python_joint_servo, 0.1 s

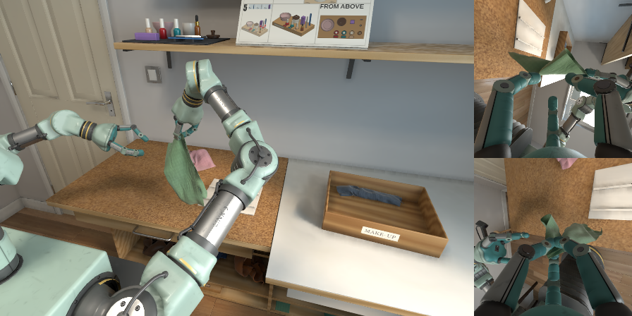R joints 109 22 -66 74 -115 112 -36, 578 -42 329, 27 46 -84, -45 -71 -54, 0, tips 0 -4 148, 6 4 149, -9 7 149. L joints 99 52 -78 104 -73 51 -2, 548 94 273, 33 -85 -41, 63 -13 77, 46, tips 0 31 146, 27 -15 147, -27 -15 146. Torso joints 217. Base. Camera -141 -421 666, 85 22 -47, 25 -97 1
right.servo_j([1.910, 0.391, -1.154, 1.287, -2.014, 1.955, -0.627])
right.gripper.move(0.000)
right.move_thumb(0.000, -0.004, 0.148)
right.move_index(0.006, 0.004, 0.149)
right.move_middle(-0.009, 0.007, 0.149)
left.servo_j([1.728, 0.912, -1.364, 1.809, -1.279, 0.893, -0.036])
left.gripper.move(0.046)
left.move_thumb(0.000, 0.031, 0.146)
left.move_index(0.027, -0.015, 0.147)
left.move_middle(-0.027, -0.015, 0.146)
torso.move(0.217)
base.move(0.000, 0.000, 0.000)

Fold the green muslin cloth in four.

right.servo_j([1.915, 0.401, -1.161, 1.239, -1.942, 1.979, -0.829])
right.gripper.move(0.007)
right.move_thumb(0.000, 0.011, 0.140)
right.move_index(-0.012, -0.006, 0.137)
right.move_middle(0.010, -0.006, 0.137)
left.servo_j([1.725, 0.891, -1.343, 1.774, -1.245, 0.930, -0.104])
left.move_thumb(0.000, 0.031, 0.147)
left.move_index(0.027, -0.015, 0.146)
left.move_middle(-0.027, -0.016, 0.146)
